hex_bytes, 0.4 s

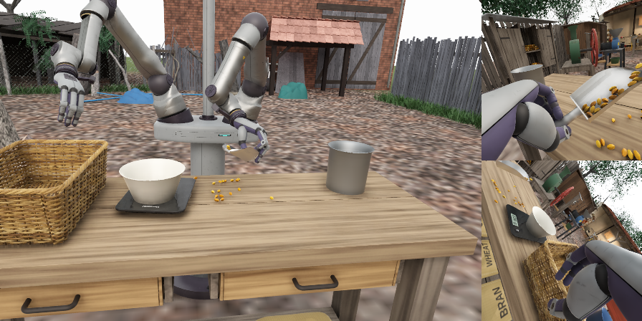R -504 223 982, -10 93 -36, 64 -21 -74, 32, tips 17 27 137, 25 76 138, 5 76 138, -14 77 133. L 43 328 1014, -2 84 -54, -86 26 44, 5, tips 19 -47 135, 24 -66 113, 5 -70 139, -11 -37 113. Camera 1139, 1 32 95, 100 -4 0

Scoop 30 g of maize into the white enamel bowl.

800800800800800800B0F8008008008008008008008008008008008007098F67C565B8C7B72FFF800800800800800800800800800800800800
